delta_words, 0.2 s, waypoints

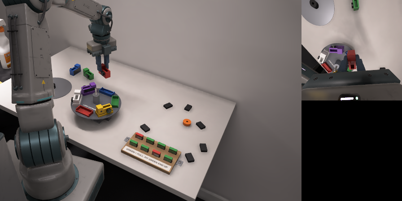R -155 586 975, 2 100 -1, 77 -1 64, 23. Camera 759, 5 61 79, 100 -8 0

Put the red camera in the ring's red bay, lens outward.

R left 19 up 18 near 58 tipnear 1 ccw 5 close 9
